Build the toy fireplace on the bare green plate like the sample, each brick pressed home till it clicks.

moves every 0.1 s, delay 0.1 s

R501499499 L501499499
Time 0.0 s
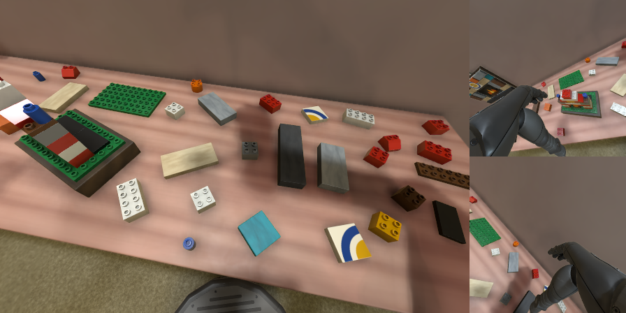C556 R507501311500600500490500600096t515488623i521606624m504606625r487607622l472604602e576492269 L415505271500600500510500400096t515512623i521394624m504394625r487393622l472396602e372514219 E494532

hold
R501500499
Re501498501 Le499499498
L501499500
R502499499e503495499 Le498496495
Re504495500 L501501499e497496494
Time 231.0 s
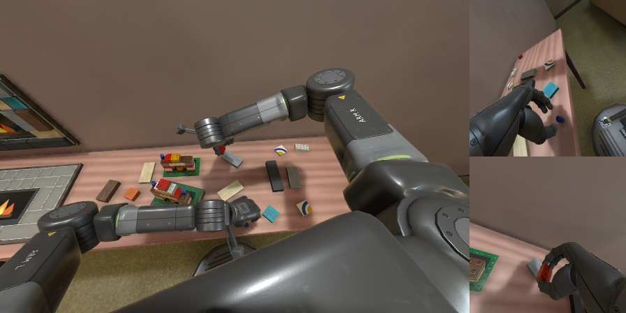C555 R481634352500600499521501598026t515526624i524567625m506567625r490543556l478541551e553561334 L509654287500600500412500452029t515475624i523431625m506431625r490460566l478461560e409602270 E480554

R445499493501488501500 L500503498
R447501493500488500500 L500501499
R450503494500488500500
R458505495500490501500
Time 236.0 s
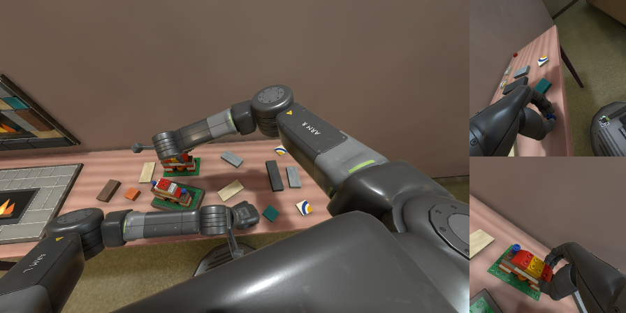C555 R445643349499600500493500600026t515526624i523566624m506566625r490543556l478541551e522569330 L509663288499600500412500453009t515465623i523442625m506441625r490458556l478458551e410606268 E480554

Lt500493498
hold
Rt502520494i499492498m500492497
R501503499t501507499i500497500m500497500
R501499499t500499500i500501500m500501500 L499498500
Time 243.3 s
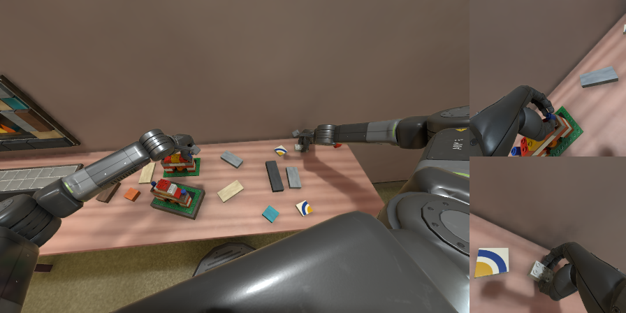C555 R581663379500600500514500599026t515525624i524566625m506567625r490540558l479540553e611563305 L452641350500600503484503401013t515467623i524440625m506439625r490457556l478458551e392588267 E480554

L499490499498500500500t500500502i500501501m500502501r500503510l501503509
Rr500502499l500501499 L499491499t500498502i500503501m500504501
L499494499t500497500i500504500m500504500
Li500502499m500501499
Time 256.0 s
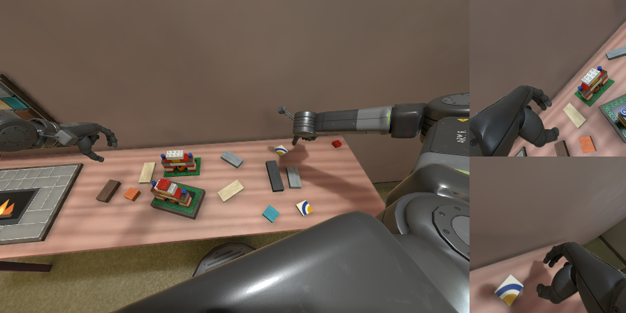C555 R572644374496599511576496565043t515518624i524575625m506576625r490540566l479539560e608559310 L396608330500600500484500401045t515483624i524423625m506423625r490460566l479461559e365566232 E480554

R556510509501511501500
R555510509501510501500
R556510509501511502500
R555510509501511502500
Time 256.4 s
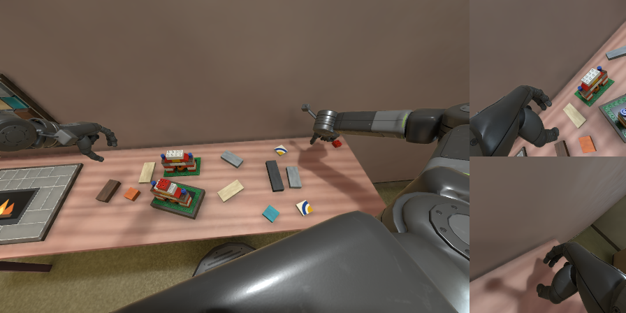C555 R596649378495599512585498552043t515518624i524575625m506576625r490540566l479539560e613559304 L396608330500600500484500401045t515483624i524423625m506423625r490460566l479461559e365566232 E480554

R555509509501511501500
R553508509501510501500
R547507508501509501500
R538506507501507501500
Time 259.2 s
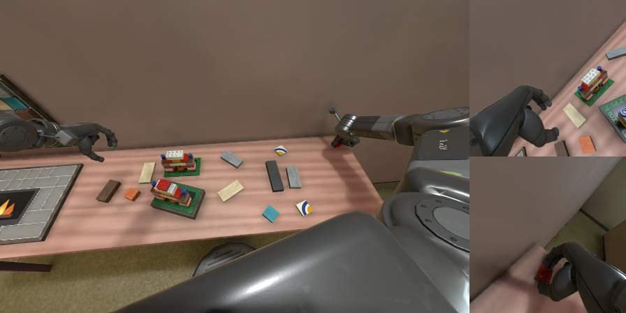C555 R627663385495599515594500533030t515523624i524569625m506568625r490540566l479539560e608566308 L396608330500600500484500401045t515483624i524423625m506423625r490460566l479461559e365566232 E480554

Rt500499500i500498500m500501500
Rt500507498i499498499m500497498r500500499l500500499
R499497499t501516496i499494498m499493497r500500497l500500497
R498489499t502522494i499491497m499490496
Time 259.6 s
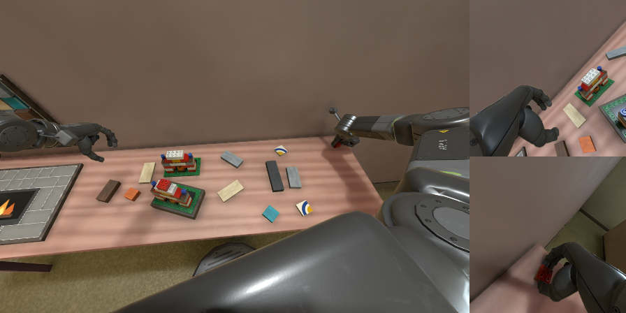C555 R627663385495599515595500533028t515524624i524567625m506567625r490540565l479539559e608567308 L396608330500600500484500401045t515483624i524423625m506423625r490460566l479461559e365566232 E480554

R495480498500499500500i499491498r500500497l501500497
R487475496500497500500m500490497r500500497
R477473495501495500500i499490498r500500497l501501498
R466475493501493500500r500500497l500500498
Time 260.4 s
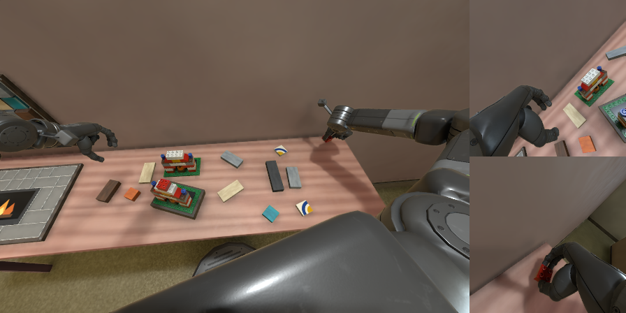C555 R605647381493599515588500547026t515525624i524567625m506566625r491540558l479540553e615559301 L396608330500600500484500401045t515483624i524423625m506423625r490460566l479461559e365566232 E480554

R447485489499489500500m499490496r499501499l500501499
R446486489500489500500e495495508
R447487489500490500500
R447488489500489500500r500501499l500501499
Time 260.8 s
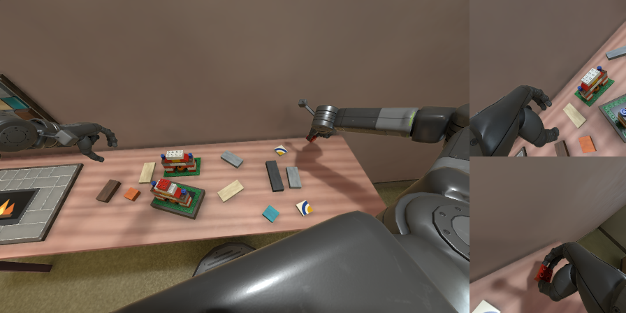C555 R583641377491599513579499561026t515525624i524567625m506566625r490541557l479541552e615558302 L396608330500600500484500401045t515483624i524423625m506423625r490460566l479461559e365566232 E480554

R447489488499489501500
R447489489499489501500
R447489489500489500500
R448490489500489500500
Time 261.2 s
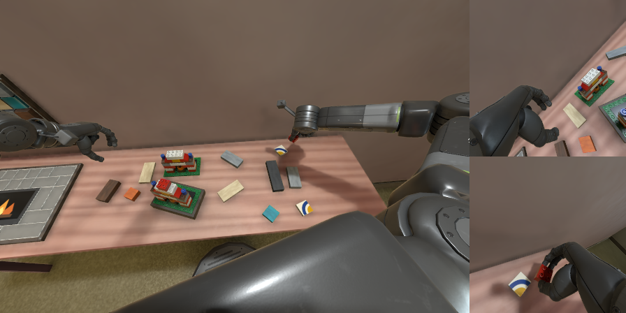C555 R560637372489599511569500573026t515525624i524567625m506566625r490542556l478542551e610557308 L396608330500600500484500401045t515483624i524423625m506423625r490460566l479461559e365566232 E480554

R447490489500489500500e479497521
R448490489500490500500
R449489489500490500500
R448490489500489501500
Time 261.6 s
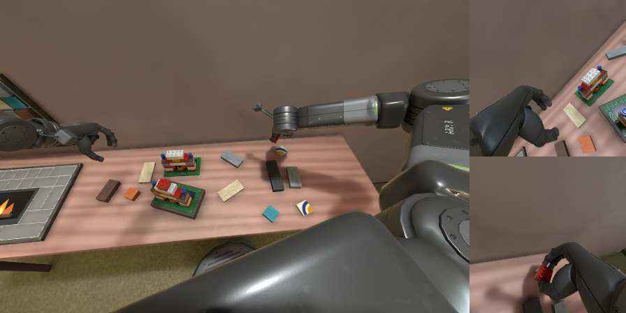C555 R538633368488599509557499582026t515525624i524567625m506566625r490542556l478542551e601557317 L396608330500600500484500401045t515483624i524423625m506423625r490460566l479461559e365566232 E480554

R447490489500489501500
R448490489499489500500
R447490489500489500500
R448491489500489501500
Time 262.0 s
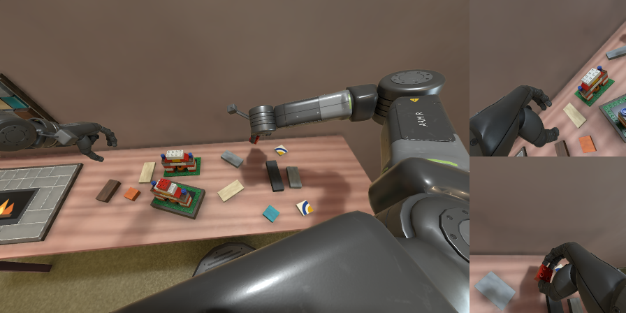C555 R516629363486599506543500590026t515525624i524567625m506566625r490542556l478542551e588557325 L396608330500600500484500401045t515483624i524423625m506423625r490460566l479461559e365566232 E480554

R448492489500489501500e460495516
R448491489500489500500e459495514 Le500498501
R449491489500489500500
R449492489500489501500
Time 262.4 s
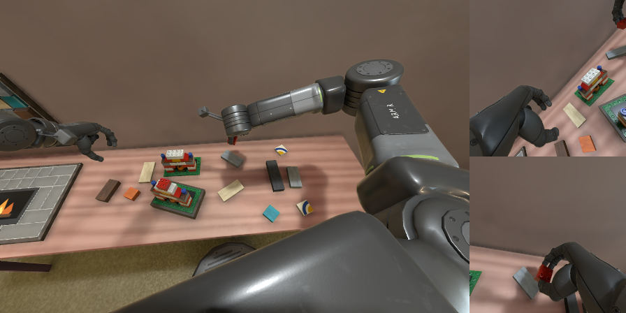C555 R494625359485599504528500596026t515525624i524567625m506566625r490542556l478542551e572556332 L396608330501600500484500401045t515483624i524423625m506423625r490460566l479461559e366566232 E480554

R448494489500489501500
R448494489500489500500
R448495489500490500500
R448496489500489500500
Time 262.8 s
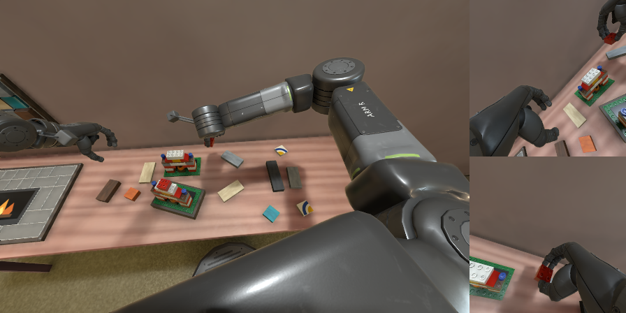C555 R471623354485599501512500599026t515525624i524567625m506566625r490542556l478542551e555556335 L396608329501600500484500401045t515483624i524423625m506423625r490460566l479461559e366565232 E480554

R450498489500489501500t501520495i498490497m500490496r500501500
R452499490500490501500
R455502491500491501500
R464505492500492501500
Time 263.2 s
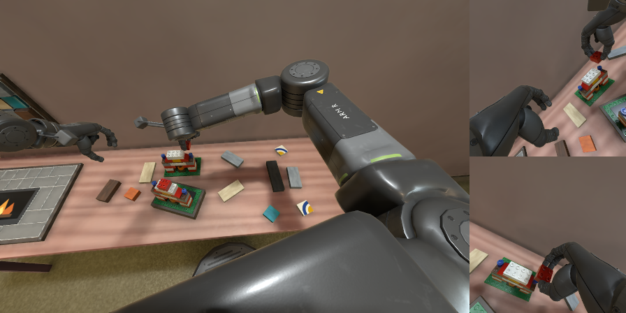C555 R450623350485599499497501600026t515525624i523567625m506566625r490543556l478542551e537557334 L396608329501600500484500401045t515483624i524423625m506423625r490460566l479461559e366565232 E480554

R474508494501494501500
R485509496
R494510498500498500500
R499506499
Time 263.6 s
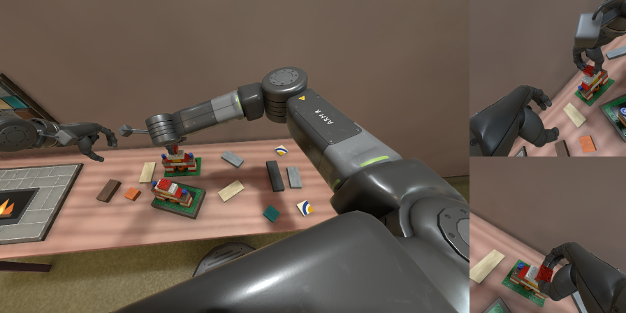C555 R440627348485599498490500599026t515525624i523567625m506566625r490543556l478542551e527560332 L396608330501600500484500401045t515483624i524423625m506423625r490460566l479461559e366565232 E480554

R501502499
hold
hold
hold
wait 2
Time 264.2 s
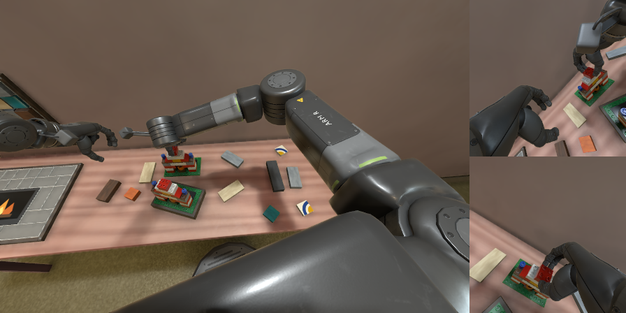C555 R439629348485599498489501599026t515525624i523567625m506566625r490543556l478542551e527561331 L396608330501600500484500401045t515483624i524423625m506423625r490460566l479461559e366565232 E480554

R503499500
hold
hold
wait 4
R501500501500501500500
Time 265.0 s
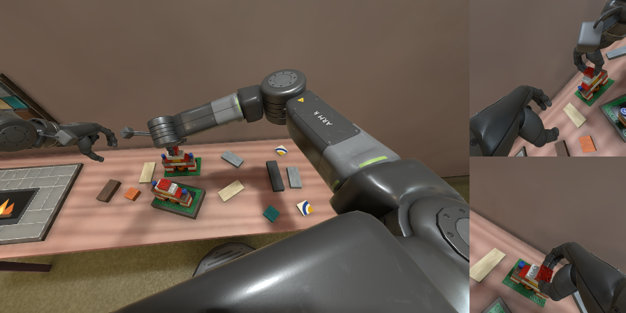C555 R440629348485599498489501599026t515525624i523567625m506566625r490543556l478542551e527561331 L396608330501600500484500401045t515483624i524423625m506423625r490460566l479461559e366565232 E480554

R501502501
R501503501
R501502500
R501502500
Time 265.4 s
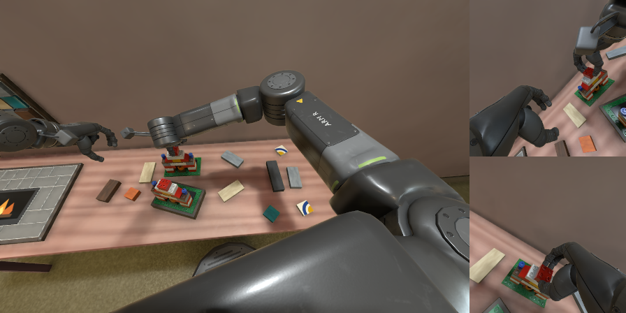C555 R440630348485599498490501599026t515525624i523567625m506566625r490543556l478542551e526561331 L396608330501600500484500401045t515483624i524423625m506423625r490460566l479461559e366565232 E480554

hold
R502500499
R502500499
hold
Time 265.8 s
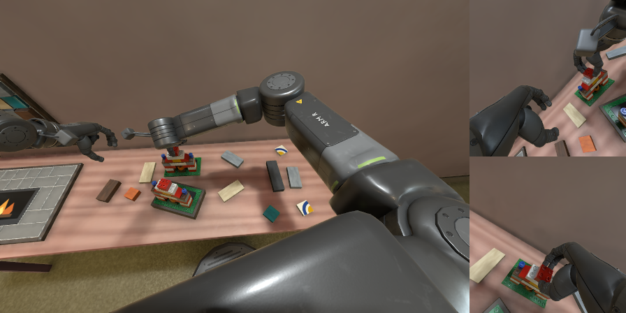C555 R440630348485599498490501599026t515525624i523566625m506566625r490543556l478542551e526562331 L396608330501600500484500401045t515483624i524423625m506423625r490460566l479461559e366565232 E480554

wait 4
R501501499t501523493i499489497m500489496
R501503499t501524493
R502506499
R502509499
R501510499500500500500
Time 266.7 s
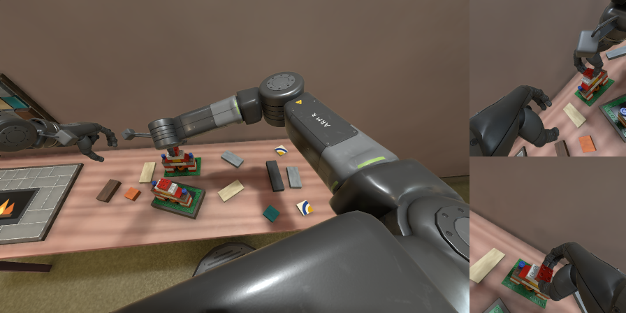C555 R439631349484599498490500600026t515525624i524566625m507566625r490543556l478542551e526562331 L396608330501600500484500401045t515483624i524423625m506423625r490460566l479461559e366565232 E480554

R501510499
hold
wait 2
R501503499t501513497i499494498m499495498
R502499499t501500500i500500501m500499500
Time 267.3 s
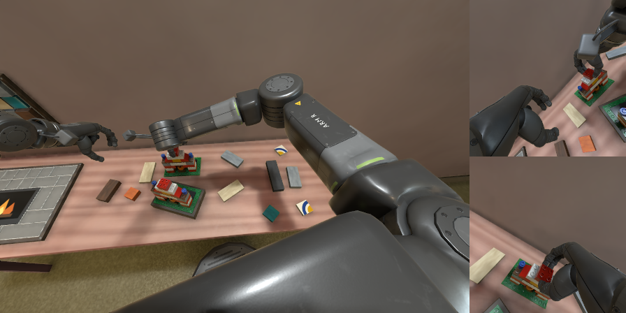C555 R439632349484599499490500600026t515525624i524566625m507566625r490543556l478542551e526563332 L396608330501600500484500401045t515483624i524423625m506423625r490460566l479461559e366565233 E480554

R501498499t500499500i500501500m500501500
R501498499t500499500i500501500m500501500
R502492499t500499500i500502500m500502500
R503486500t500498500i500503500m500502500
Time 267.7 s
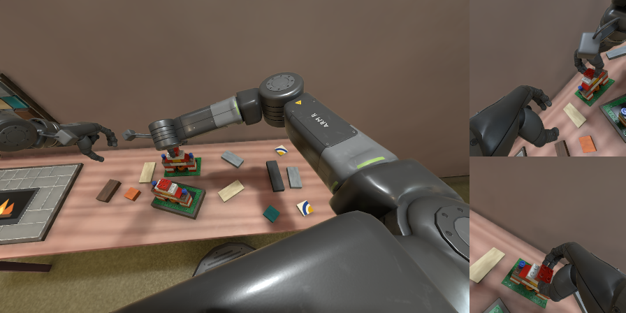C555 R440632348485599498490501600030t515523624i524568625m507567625r490543556l478542551e526562331 L396608330501600500484500401045t515483624i524423625m506423625r490460566l479461559e366565232 E480554

R508481502t500492500i500508500m500509500r500499502l501498502
R516480505t500492500i500509500m500510500r500498506l501497503
R526479509i500507500m500508500r500499505l500498505
R534479511r500499503
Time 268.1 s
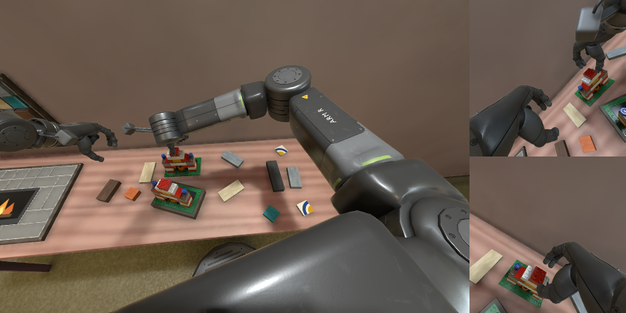C555 R443625350485599498490500600044t515516624i524576625m507576625r490541559l479540553e530558333 L396608330501600500484500401045t515483624i524423625m506423625r490460566l479461559e366565232 E480554

R535480511r500500502l500499503
R531482510501500501500r500500502l501500502
R521484507r500500502l501500502
R511487503r500500502
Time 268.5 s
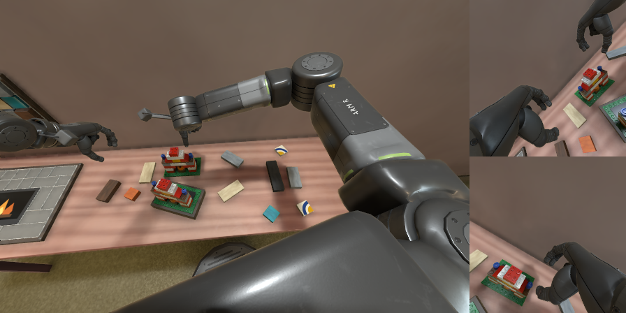C555 R456617354484599499490500600050t515514624i524579625m507579625r490541563l479538557e544553335 L396608329501600500484500401045t515483624i524423625m506423625r490460566l479461559e366565232 E480554

R504493500r500500502l500500501
R502497499l500500501
Rr500499501
hold
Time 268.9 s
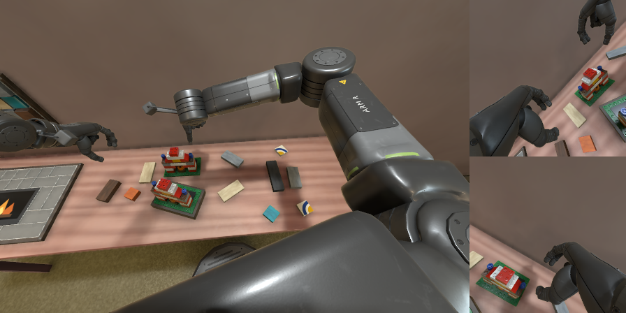C555 R458614355484599499490499599050t515514624i524579625m507579625r490541565l479539559e547551335 L396608329501600500484500401045t515483624i524423625m506423625r490460566l479461559e366565232 E480554

hold
hold
hold
hold
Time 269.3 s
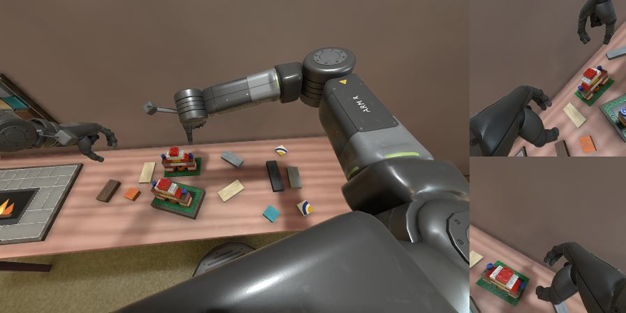C555 R458614355484599499490499600050t515514624i524579625m507579625r490540566l479539559e547551335 L396608329501600500484500401045t515483624i524423625m506423625r490460566l479461559e366565232 E480554

hold
hold
hold
hold
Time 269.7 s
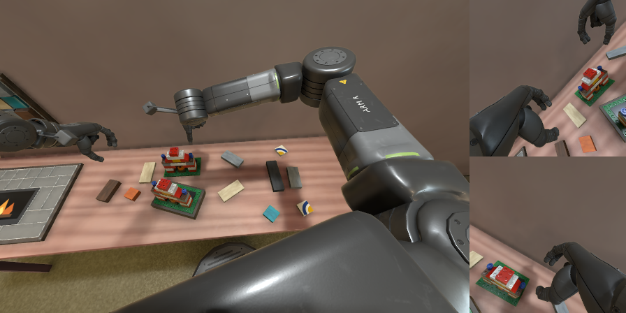C555 R458614355484599499490499600050t515514624i524579625m507579625r490540566l479539559e547551335 L396608329501600500484500401045t515483624i524423625m506423625r490460566l479461559e366565232 E480554

hold
hold
hold
hold
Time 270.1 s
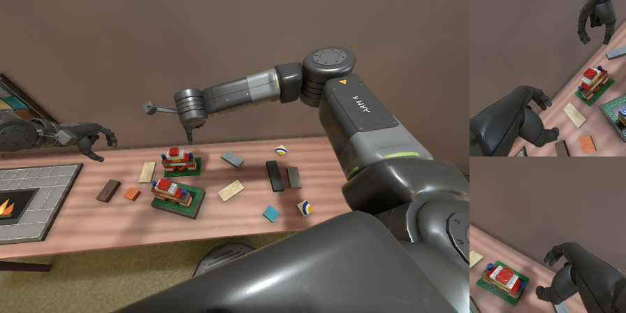C555 R458614355484599499490499600050t515514624i524579625m507579625r490540566l479539559e547551335 L396608329501600500484500401045t515483624i524423625m506423625r490460566l479461559e366565232 E480554

done
